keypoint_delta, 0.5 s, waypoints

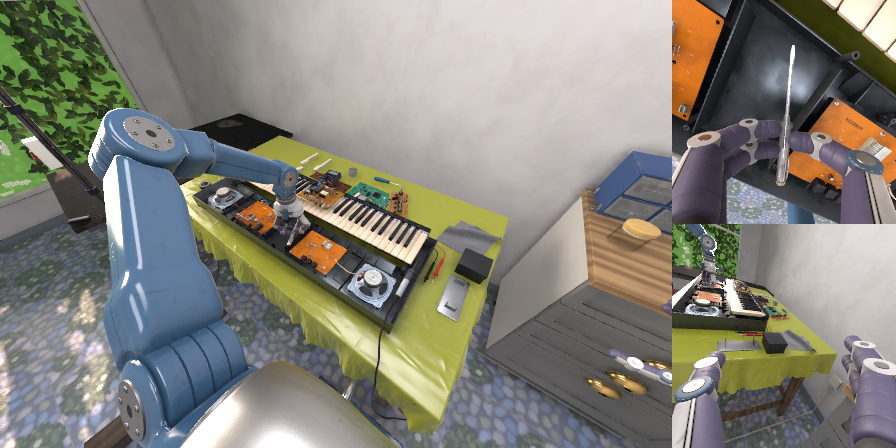R 574 441 152, -43 16 89, 82 -34 45, 126, tips 0 -75 146, 12 74 147, -12 74 147. L -156 575 540, 0 100 0, 99 0 -12, 6, tips 0 13 129, 12 -10 130, -12 -11 130. Camera 1391, -1 70 71, 100 1 0

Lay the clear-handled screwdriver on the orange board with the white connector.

R500500500 L528500468494500493510500506t500498499i500502499m500501499
